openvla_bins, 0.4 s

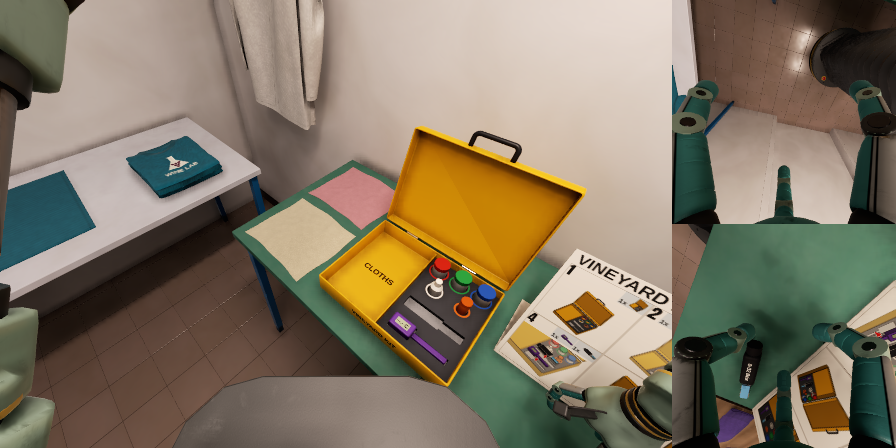R 429 369 495, 0 69 72, 60 -57 55, 69, tips 0 -43 147, 37 21 146, -37 21 146. L -454 -83 232, 0 69 72, 100 0 0, 142, tips 0 82 147, 71 -41 147, -71 -41 147. Base. Head 0 46. Camera 708, 0 -69 -72

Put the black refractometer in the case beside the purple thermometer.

177 162 106 128 107 107 125 128 128 128 128 128 128 128 128 128 128 128 128 128 128 128 255 128 128 128 128 128 128 128 128 128 128 128 128 128 128
